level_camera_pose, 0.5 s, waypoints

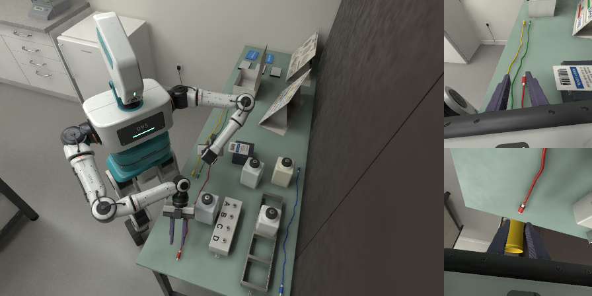R -136 1130 434, -6 76 -65, 100 1 -8, 36. L 0 1104 979, 4 56 83, 100 -2 -4, 36. Base. Camera 1217, 4 76 65, 100 -5 0
R466783358494576435600501492036 L500776495504556583600498496036 B500500500

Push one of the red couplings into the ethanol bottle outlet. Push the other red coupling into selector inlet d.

R467786359496577436600500493036 L503788500514557581599500483036
